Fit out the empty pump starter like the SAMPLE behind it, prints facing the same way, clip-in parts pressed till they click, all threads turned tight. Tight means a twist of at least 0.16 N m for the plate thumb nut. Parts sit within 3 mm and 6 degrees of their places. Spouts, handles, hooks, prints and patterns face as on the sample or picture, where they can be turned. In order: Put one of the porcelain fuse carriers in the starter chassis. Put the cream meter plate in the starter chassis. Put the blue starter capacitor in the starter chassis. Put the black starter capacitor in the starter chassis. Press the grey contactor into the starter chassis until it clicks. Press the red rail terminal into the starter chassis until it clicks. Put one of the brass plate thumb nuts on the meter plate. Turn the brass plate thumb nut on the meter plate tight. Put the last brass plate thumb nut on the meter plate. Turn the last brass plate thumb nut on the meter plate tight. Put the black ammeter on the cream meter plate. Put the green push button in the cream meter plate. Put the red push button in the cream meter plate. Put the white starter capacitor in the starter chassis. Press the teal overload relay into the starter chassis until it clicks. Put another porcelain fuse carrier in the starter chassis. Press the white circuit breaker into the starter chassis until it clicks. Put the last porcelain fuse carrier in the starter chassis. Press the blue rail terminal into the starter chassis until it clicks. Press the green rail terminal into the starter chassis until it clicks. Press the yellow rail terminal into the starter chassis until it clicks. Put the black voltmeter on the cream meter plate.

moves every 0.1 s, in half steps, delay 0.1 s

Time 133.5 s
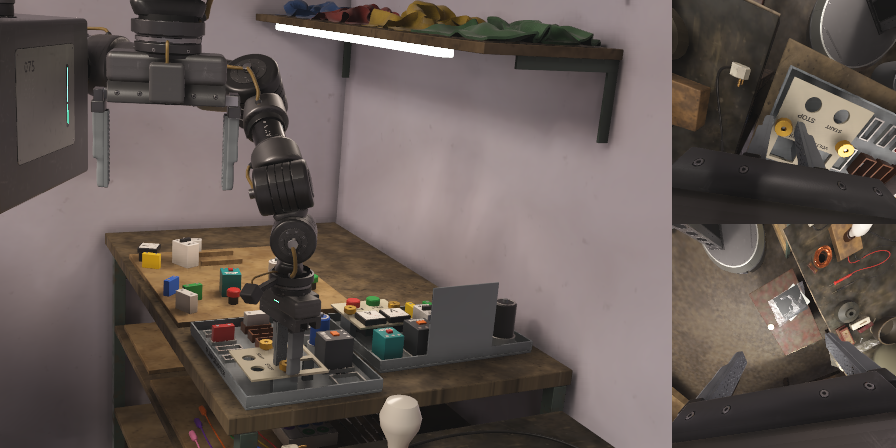C515 R461552463501600500599499517110e399481458 L490647571500600500436500577031e469544619

L501500502500378500500
L498500501500378500500
L498500501502380499500
L500500500502380499500
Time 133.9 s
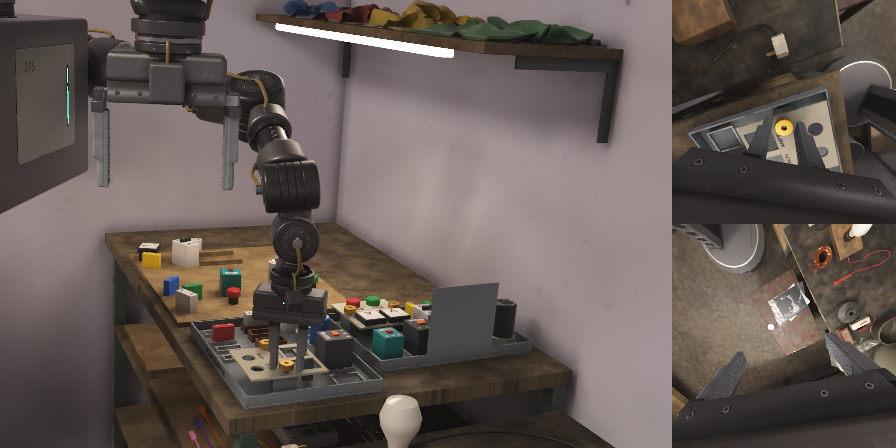C515 R461552463501600500599499517110e399481458 L490647571500600500401500513031e470550622

L500500500500380500500e499522506
L500500500500378500500e500512503
L500500500500380500500e500506500
L500500500500378500500e500500500
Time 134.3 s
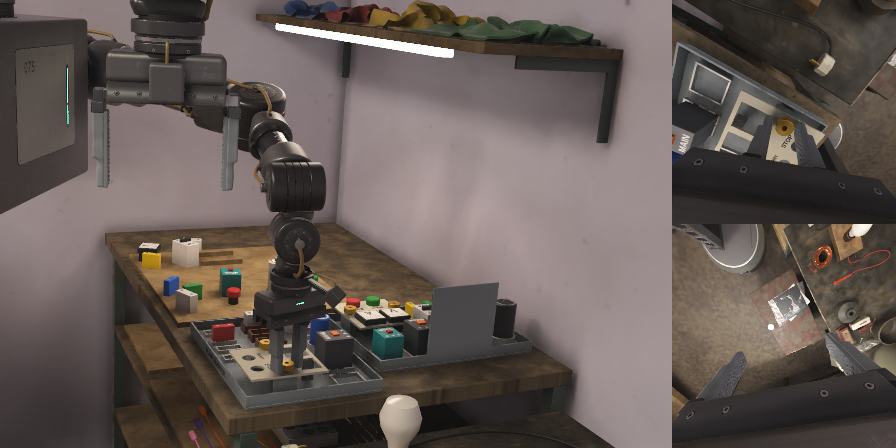C515 R461552463501600500599499517110e399481458 L490648571500600500425500434031e470555623

L498500501500380500500e502498499
L498500501500380500500e502500499
L500498500500382500500e500502500
L500498500500378500500e500498500
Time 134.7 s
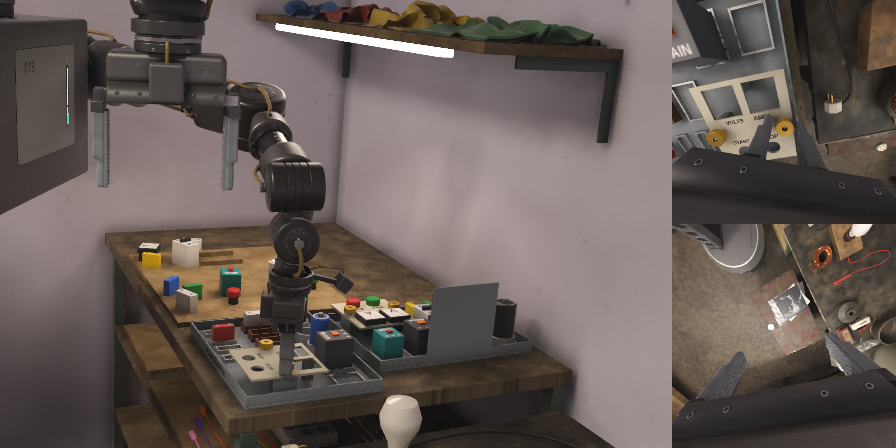C515 R461552463501600500599499517110e399481458 L490648571500600500510500401031e470555623

L500500500500378500500e500498497
L500500500500378500500e500502500
L500500500500380500500e500502497
L500500503500380500500e502500499
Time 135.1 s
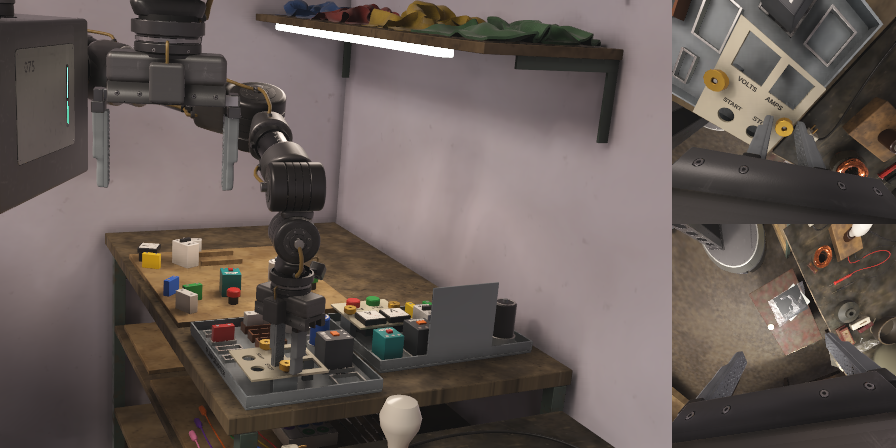C515 R461552463501600500599499517110e399481458 L490648571500600500575500434031e470555623

L498500501500378500500e500500500
L500500500500380500500e500500497
L500500500500380500500e500500497
L500500500500380500500e500498497
